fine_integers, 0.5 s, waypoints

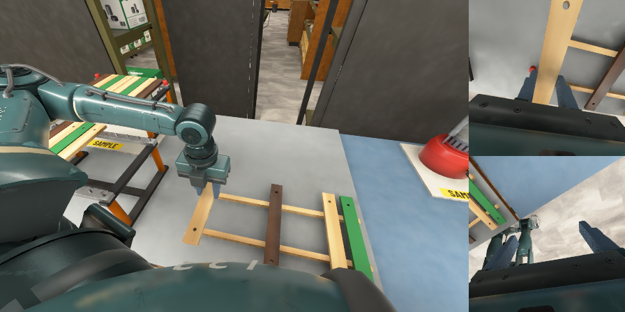R 329 -378 260, 0 0 -100, 0 -100 0, 110. L 312 238 110, 0 0 -100, 29 -96 0, 34. Base. Head 30 45. Camera 100 40 518, 62 35 -70, 49 -87 0
32926,-37799,25961,-31411,15,3,11000,31240,23849,10983,31058,4608,24,3398,0,0,0,5165,7803

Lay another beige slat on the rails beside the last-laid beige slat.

32915,-37804,25972,-31418,16,-1,11000,26837,40500,19201,31109,4622,9,0,9,16,-1,5160,7803
